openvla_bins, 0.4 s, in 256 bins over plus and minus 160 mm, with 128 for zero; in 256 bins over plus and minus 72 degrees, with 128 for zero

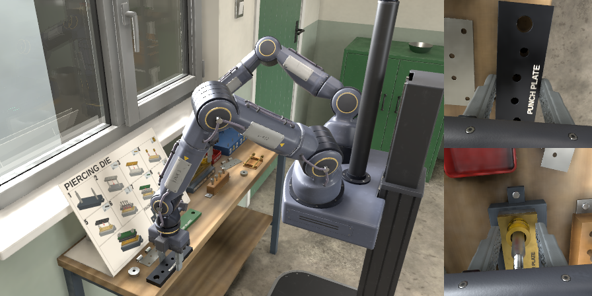R -72 38 1634, -1 88 47, 89 22 -40, 40. L -150 334 1188, -1 88 47, 88 23 -41, 48. Base. Camera 862, 1 -89 -46

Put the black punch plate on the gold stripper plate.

136 79 108 128 128 128 93 130 77 108 128 128 128 87 128 128 128
